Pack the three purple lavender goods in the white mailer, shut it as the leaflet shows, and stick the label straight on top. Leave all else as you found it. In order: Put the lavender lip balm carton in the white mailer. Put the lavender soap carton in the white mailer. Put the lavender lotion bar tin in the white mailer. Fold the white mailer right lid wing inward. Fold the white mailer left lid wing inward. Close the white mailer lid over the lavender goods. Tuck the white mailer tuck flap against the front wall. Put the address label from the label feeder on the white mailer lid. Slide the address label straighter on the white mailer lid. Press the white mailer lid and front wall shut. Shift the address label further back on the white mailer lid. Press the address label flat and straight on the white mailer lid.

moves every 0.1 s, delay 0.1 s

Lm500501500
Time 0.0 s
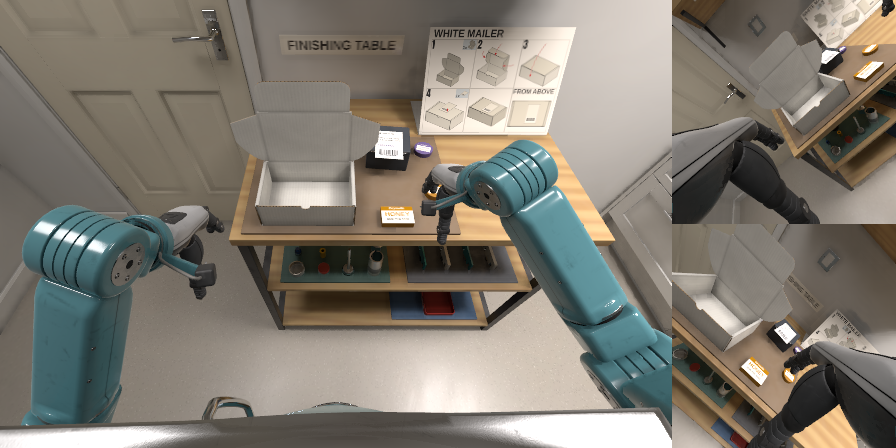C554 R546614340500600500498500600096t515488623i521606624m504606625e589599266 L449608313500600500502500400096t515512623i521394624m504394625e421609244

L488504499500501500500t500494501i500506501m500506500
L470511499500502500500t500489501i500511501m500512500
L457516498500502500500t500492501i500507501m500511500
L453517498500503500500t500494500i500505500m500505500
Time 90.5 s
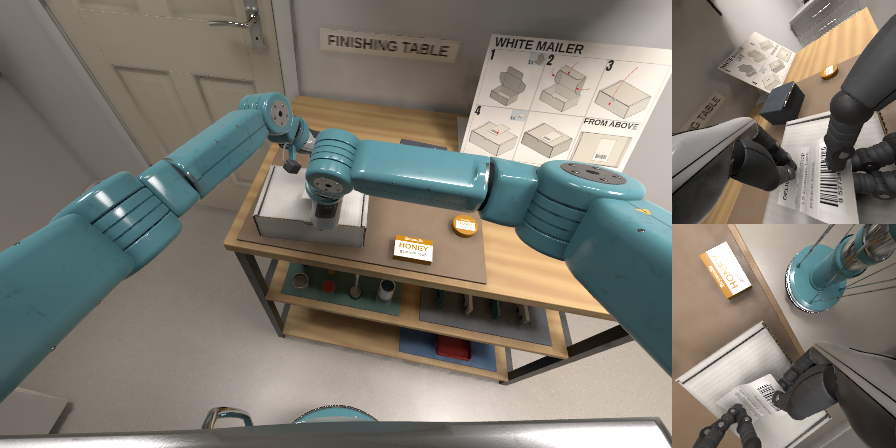C554 R493620354485554583490583445001t514541622i517556625m503559624e565567304 L495626374501600500416501447000t514456623i520451625m505452624e441569301

Rt501492502i503508501m501503501
Ri503506501 Lt503485493i499511495m499503498
Ri503501501 Lt502493497i500506498m499501500
Rt500499500i501498500 Lt501501500i501500500m499498501
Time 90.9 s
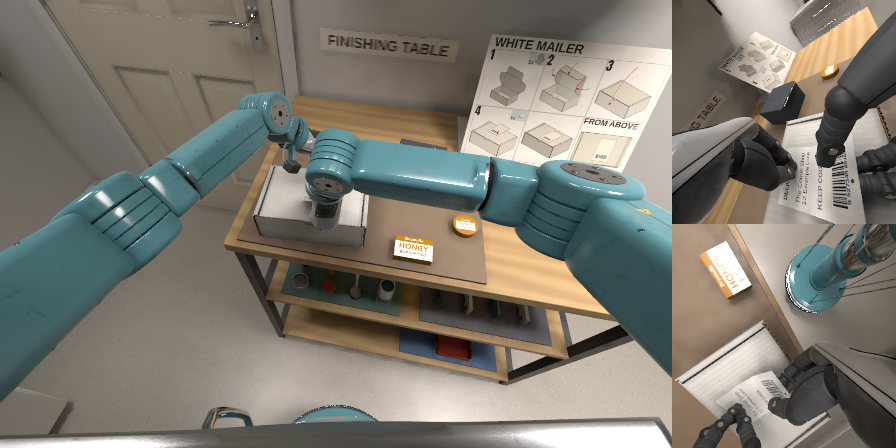C554 R493620354485554583490583445018t515532624i520566625m504564625e565567304 L495626374501600501416501446000t514456623i521451625m505452624e441569301

Rt500499500i500497500
Lt500500499
hold
R500500496
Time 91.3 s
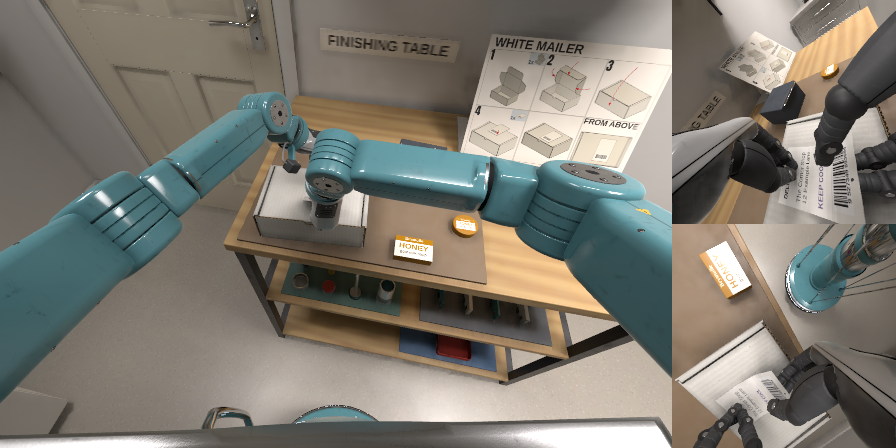C554 R493620354485554583490583445018t515531624i521564626m504564625e565567304 L495626375501600501416501446000t514459623i522450625m504451625e441569301

R499501488
R498501481
R497500479 Lm500499500
R498497475
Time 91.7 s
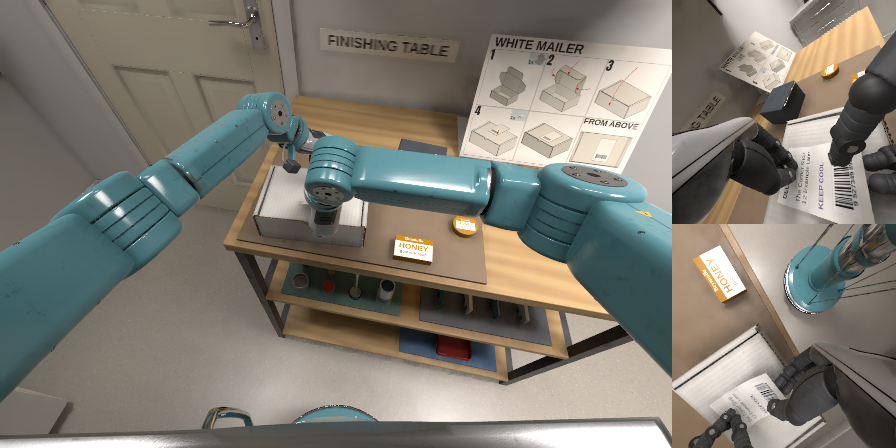C554 R493620350485553583490583445018t515530624i521563626m504564626e566568303 L495626375501600501416501446000t514459623i522450625m504451625e441569301

R500491469
R507484466 L499503496
R516478469 L499504490
R523473473 L498504485
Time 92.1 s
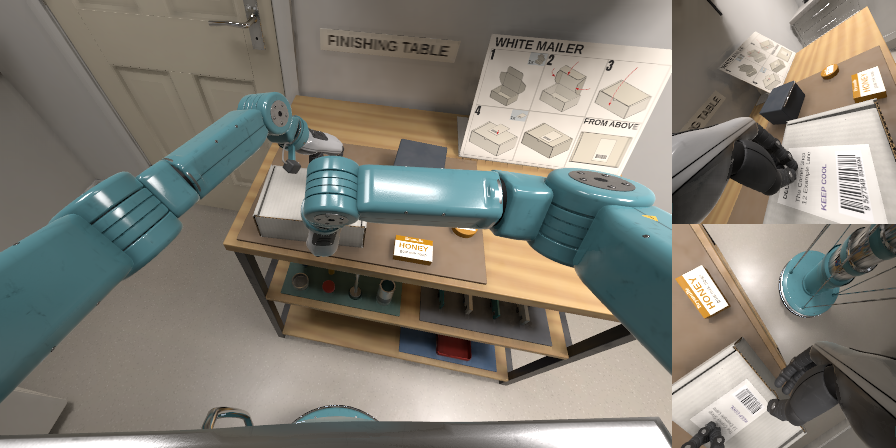C554 R493617337485553583490583445018t515530624i521563626m504564626e569568303 L495626374501600501416501446000t514459623i522450625m504451625e440570300

R526472474 L497504482m500501500
R522478480 L496504482
R511489491 L496504483
L497504484e484506494
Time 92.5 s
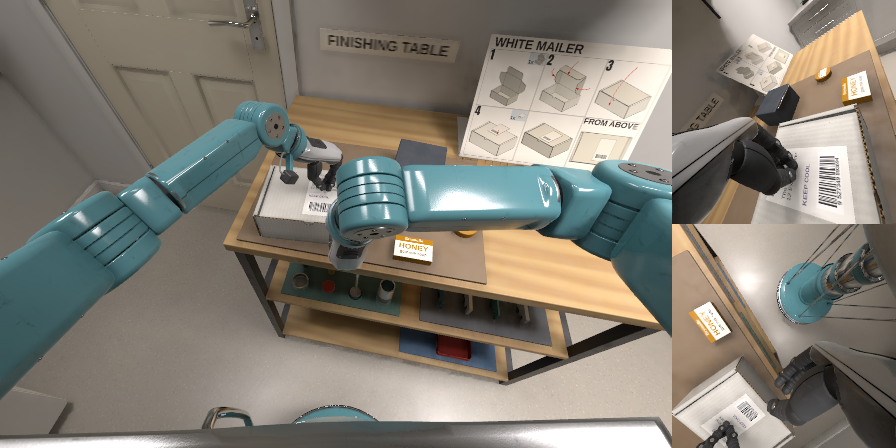C554 R503606326485553583490583445018t515530624i521563626m504564626e579565302 L494626368501600501416501446000t514459623i522450625m504451625e432575297

L497504483
L497504483
L497504483i499501500
L497504483
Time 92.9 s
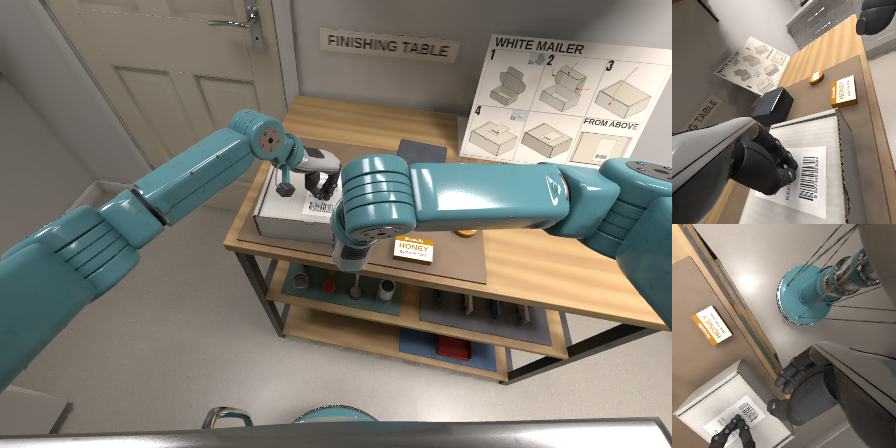C554 R503606326485554583490583445018t515530624i521563626m504564626e579565302 L493627361501600501416501446000t514459623i522450625m504451625e426577295

L497504483
L497504487t501498500
L498504492
hold
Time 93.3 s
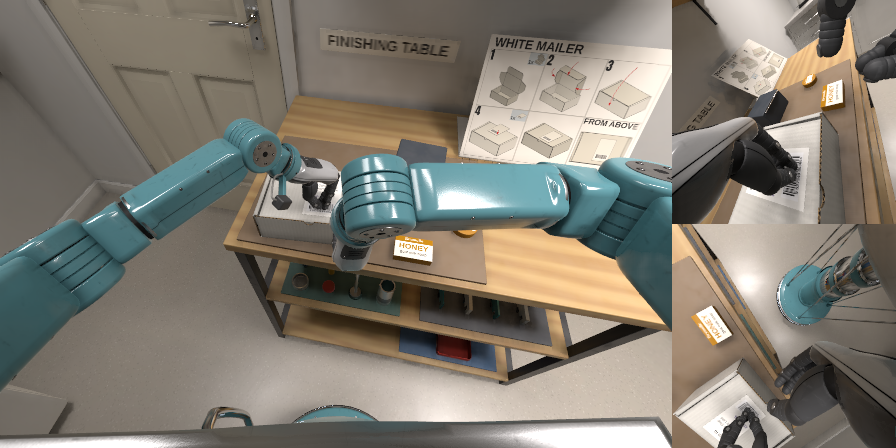C554 R503605326485554583490583445018t515530624i521563626m504564626e579565302 L492627355501600501416501446000t514459623i521450626m504451625e421580292

hold
hold
R500497494t500494500i500506500m500506500 L497487498
R501495488t500488500i500511500m500511500 L495471496m500499500
R500494485t500484500i500516500m500516500 L496458492t500507501i501490502m500491502
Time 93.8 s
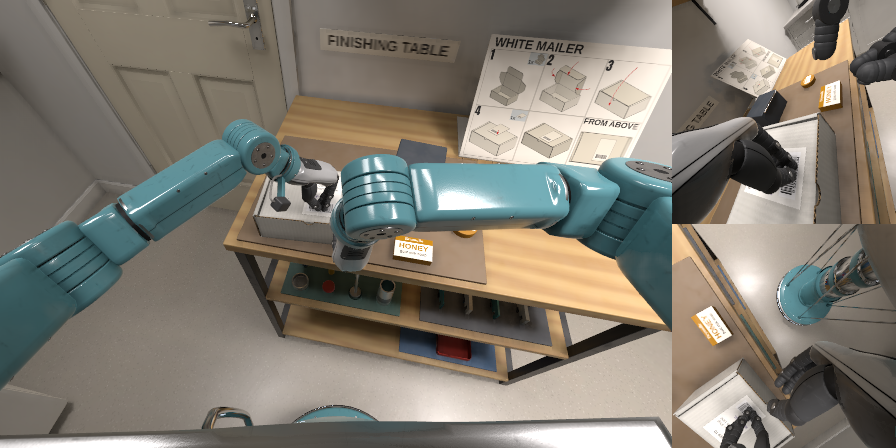C554 R503605324485554583490583445024t515527624i521567626m504567625e579565302 L491623354500600500416501446000t514459623i522450626m504451625e419578292

R501494485t500482500i500517500m500517500 L498458486t500523502i501476502m499478502
R500494486t500487500i500513500m500513500 L500457482t501533501i501465501m500470501
R500494486 L500456480t501527499i499474498
R500495485 L501456478t500516499i499485498m501484499
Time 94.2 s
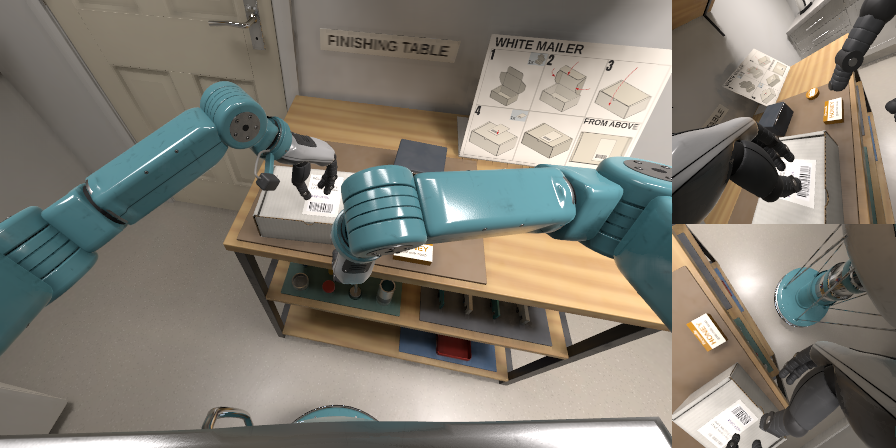C554 R503602318485554583490583445062t515509624i521586626m504586626e578565302 L491605348500600501416501446045t515484625i523422628m503426627e414573294

R501495486 L501460480t500506500i499495498m501491499
R501497492 L500475487e495487505
R500499497 L500491495
hold
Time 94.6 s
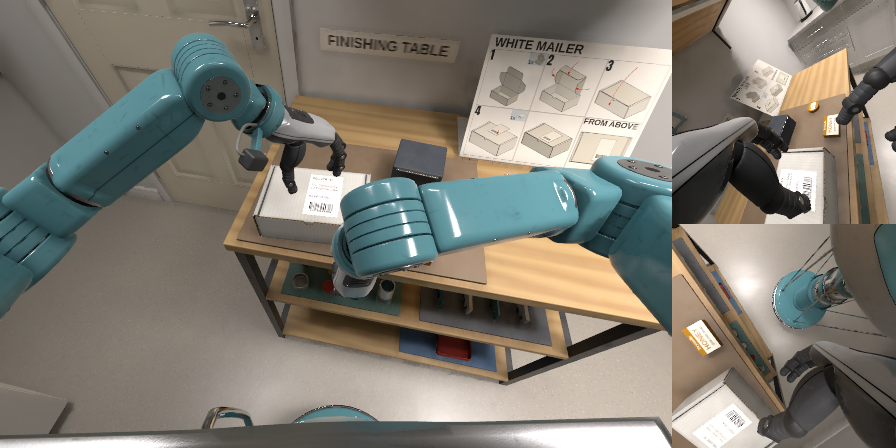C554 R504600313485553583490583445065t515507624i521587626m504587626e577565303 L491592341500600501416501447065t515494625i521413625m504414626e412569295

hold
hold
hold
hold
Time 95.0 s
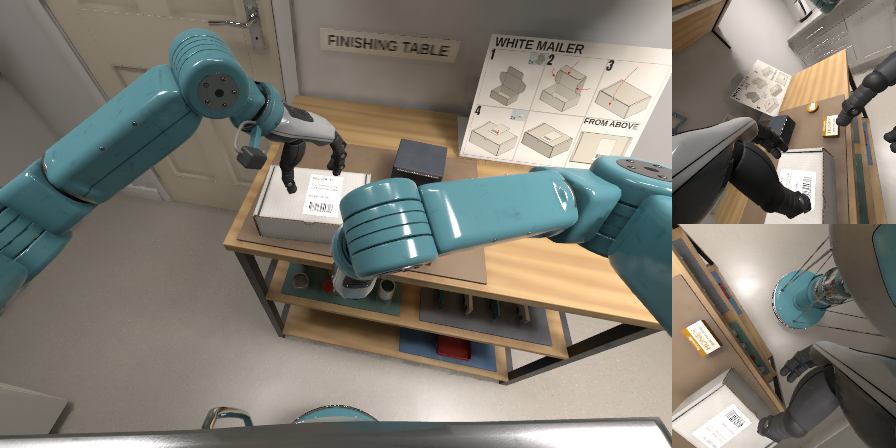C554 R504600313485554583490583445065t515507624i521587626m504587626e577565303 L491592341500600500415500447066t515494625i521413625m504413626e411568295

hold
hold
hold
hold
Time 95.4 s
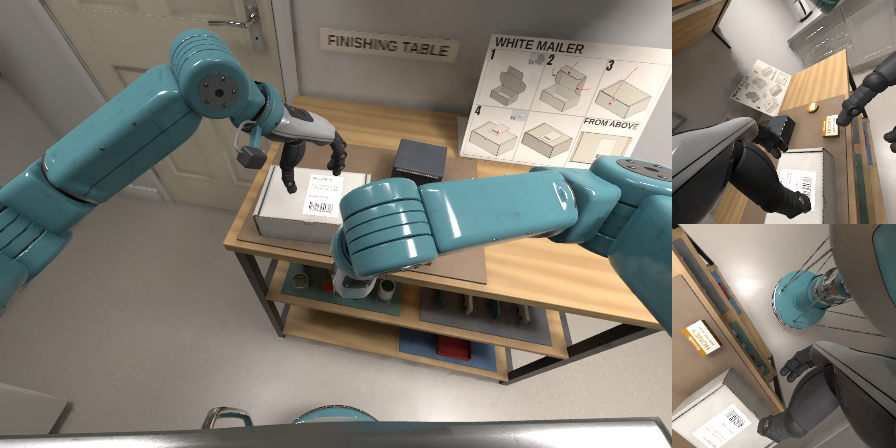C554 R504600313485554583490583445065t515507624i521587626m504587626e577565303 L491592341500600500415500447066t515494625i521413625m504413626e411568295

hold
hold
hold
hold
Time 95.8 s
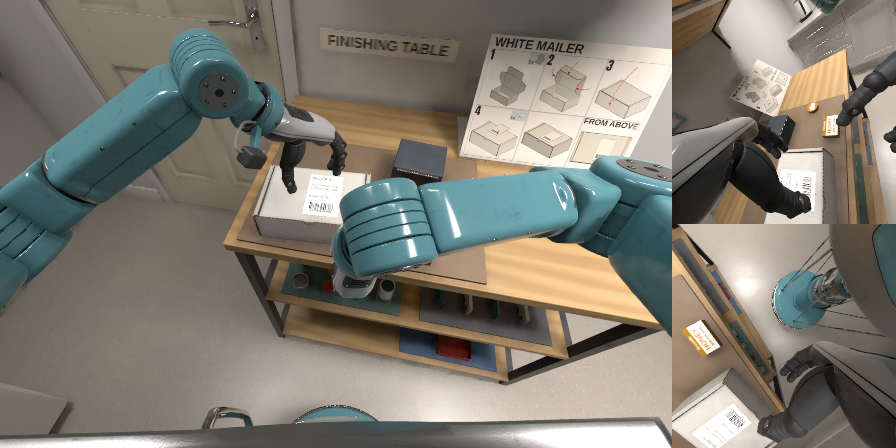C554 R504600313485554583490583445065t515507624i521587626m504587626e577565303 L491592341500600500415500447066t515494625i521413625m504413626e411568295

done
